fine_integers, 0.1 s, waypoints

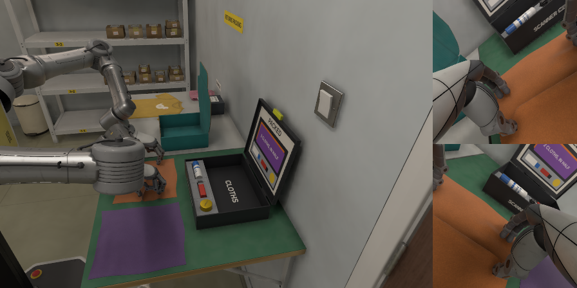R 508 41 19, 7 -1 -100, 100 -3 7, 50, tips 13 14 135, 25 81 135, 7 81 135, -11 44 71. L 514 224 18, 6 0 -100, -100 3 -6, 50, tips 13 -14 134, 25 -81 136, 7 -81 135, -11 -44 71. Base. Camera 563 -743 701, 20 82 -53, 97 -22 2
50790,4133,1885,22174,21475,725,5009,1260,1440,13454,2532,8077,13543,721,8062,13538,-1077,4352,7144,51374,22407,1811,-21521,22280,-691,5050,1257,-1408,13426,2538,-8091,13564,658,-8065,13546,-1114,-4383,7093,0,0,0

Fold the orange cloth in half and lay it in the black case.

51240,4050,1633,22120,21427,868,3909,1403,2500,13356,2530,7875,13494,672,7812,13488,-1081,4349,7110,51815,22484,1568,-21436,22227,-874,3480,1491,-2820,13278,2535,-8006,13559,659,-8014,13547,-1112,-4383,7101,19,-12,5
